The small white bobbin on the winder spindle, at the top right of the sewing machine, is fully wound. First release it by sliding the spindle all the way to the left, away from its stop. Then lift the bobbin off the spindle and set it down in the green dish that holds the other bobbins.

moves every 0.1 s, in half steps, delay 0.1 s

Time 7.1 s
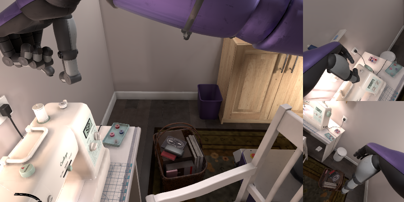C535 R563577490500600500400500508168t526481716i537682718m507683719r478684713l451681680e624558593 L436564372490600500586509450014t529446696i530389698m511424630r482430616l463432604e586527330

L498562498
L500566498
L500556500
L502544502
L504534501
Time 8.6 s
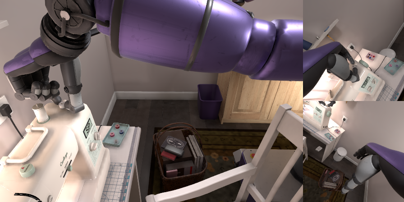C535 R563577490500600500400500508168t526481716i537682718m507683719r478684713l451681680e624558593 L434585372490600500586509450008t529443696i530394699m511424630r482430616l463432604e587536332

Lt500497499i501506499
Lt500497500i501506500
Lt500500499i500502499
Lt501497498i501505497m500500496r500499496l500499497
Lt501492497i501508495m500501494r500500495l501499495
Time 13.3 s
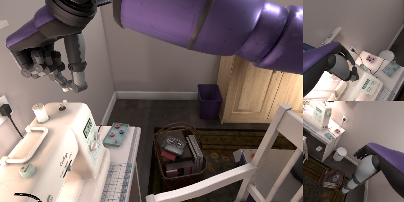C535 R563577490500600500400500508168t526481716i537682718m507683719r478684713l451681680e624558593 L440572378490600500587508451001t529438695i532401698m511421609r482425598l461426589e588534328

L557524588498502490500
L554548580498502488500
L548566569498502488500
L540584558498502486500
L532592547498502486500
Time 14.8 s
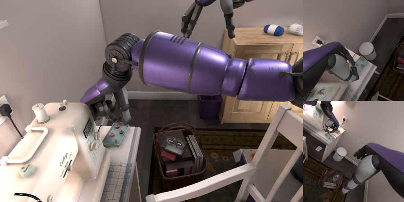C535 R563577490500600500400500509168t526481716i537682718m507683719r478684713l451681680e624558593 L461636409514599493585484450001t530439695i532401698m511421609r482425598l461426589e592557348

L504530499
L506518499
L506508499
hold
hold
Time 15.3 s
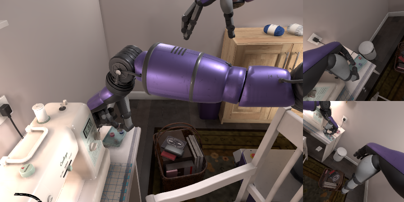C535 R563577490500600500400500508168t526481716i537682718m507683719r478684713l451681680e624558593 L462643409513599493586485451001t530439695i531402698m511421609r482425598l461426589e593561349

hold
L502510500t501492497i501508496
L502524500t501493498i501507497
L504532501t500494498i501506497
L504530501i501505498
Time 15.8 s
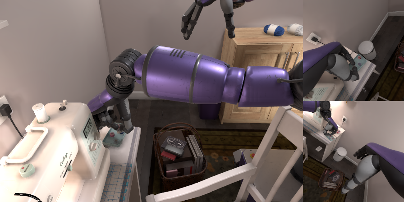C535 R563577490500600500400500509168t526481716i537682718m507683719r478684713l451681680e624558593 L461646409513599493586485450001t531439695i531401698m511421609r482425598l461426589e593561350

L506524499t500495499
L506518499t500496499
L506512499i500504498
L506508499
Li501504498m500500501l501501501
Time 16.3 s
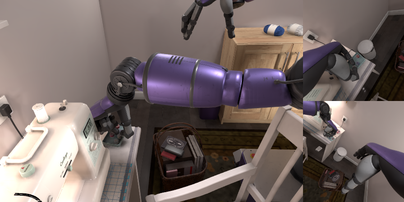C535 R563577490500600500400500508168t526481716i537682718m507683719r478684713l451681680e624558593 L461652410513599493586485451001t530439696i531401699m511421609r482425598l461426589e594562353

Lr500500501
Lm500500502
Ll501500501
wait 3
L508500499
hold
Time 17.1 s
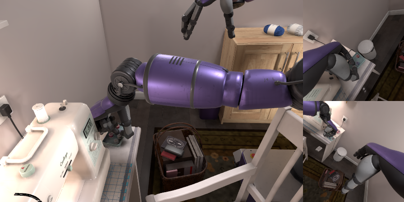C535 R563577490500600500400500508168t526481716i537682718m507683719r478684713l451681680e624558593 L461652409513599493586486451001t530439696i531402698m511421611r482425599l461427590e594563353

hold
Li500503498m500501501r500501501l501501501
hold
hold
Lt500498499i500502499
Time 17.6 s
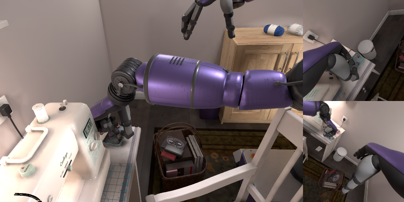C535 R563577490500600500400500508168t526481716i537682718m507683719r478684713l451681680e624558593 L461652409513599493586486451001t530438696i531401698m511422612r482426600l462428591e594563353

Lt500499500i500501500l500499500
Lt500502500i500499500
Lt500503500i500497500
hold
hold
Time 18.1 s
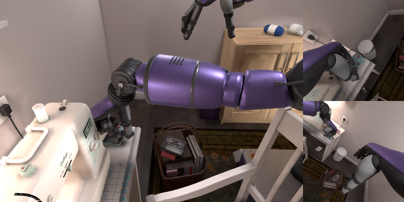C535 R563577490500600500400500508168t526481716i537682718m507683719r478684713l451681680e624558593 L461652409513599493586486451002t530439695i531400698m511422612r482426600l461427591e594563353

L506492499
L506480499t500502501
L506460497t500507501i499492500m500501505r500501503l501502503
L506438497t499514501i498484500m500501510l501503506
L510420496t499511501m500500511r501505507l500500506
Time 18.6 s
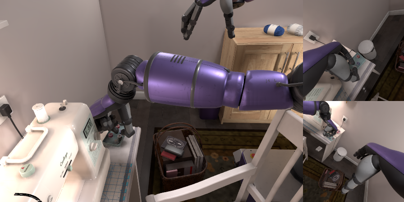C535 R563577490500600500400500508168t526481716i537682718m507683719r478684713l451681680e624558593 L461649409512599493586486451008t530444696i531396698m511423614r482426601l461428592e594563350

L513406494t499505500m500500510r501505507l501502507
L517404495t500501499m500500507r500503506l502502506e478452502
L517412495r500500504l502502505e478450504
L515432495m500500502r500499503l501500503
L511454494r500499503
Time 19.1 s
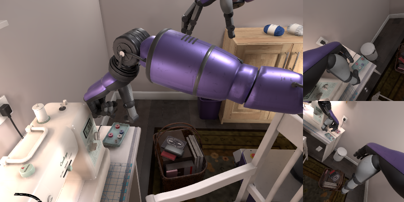C535 R563577490500600500400500508168t526481716i537682718m507683719r478684713l451681680e623558593 L465627407510599493586488451025t529454696i529382698m511423629r483432611l463432602e594562339

L507476493l500500501
Lr499499502
Lr499499502
hold
L504498499
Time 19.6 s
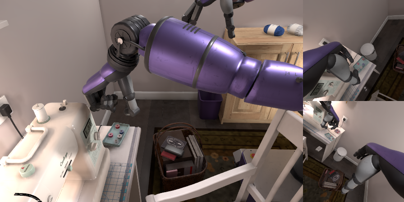C535 R563577490500600500400500508168t526481716i537682718m507683719r478684713l451681680e623558593 L466621406512599493586486451025t529454696i529382698m511424629r483430615l462431604e593559338

hold
hold
hold
hold
hold
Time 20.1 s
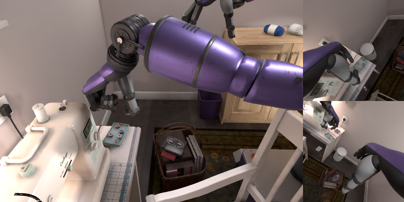C535 R563577490500600500400500508168t526481716i537682718m507683719r478684713l451681680e623558593 L466620406512599493586486451025t529454696i529382698m511424629r482430616l462431604e593559338

hold
hold
hold
hold
hold
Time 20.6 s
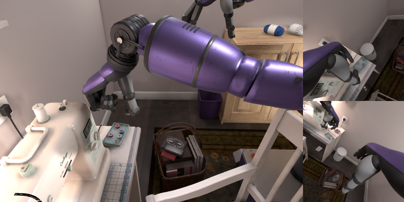C535 R563577490500600500400500508168t526481716i537682718m507683719r478684713l451681680e623558593 L466620406512599493586486451025t529454696i529382698m511424629r482430616l462431604e593559338

done
